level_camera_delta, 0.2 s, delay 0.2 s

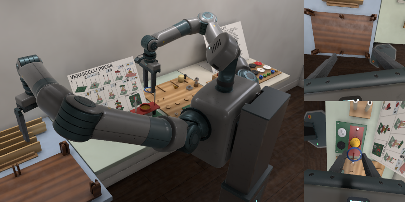R 9 878 1440, 1 100 0, -59 1 80, 54. L -383 739 904, 0 100 0, 64 0 77, 128. Base. Camera 1080, 1 56 83, 100 -3 0

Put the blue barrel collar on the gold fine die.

R483578485500499501496 L501500501 B500500500
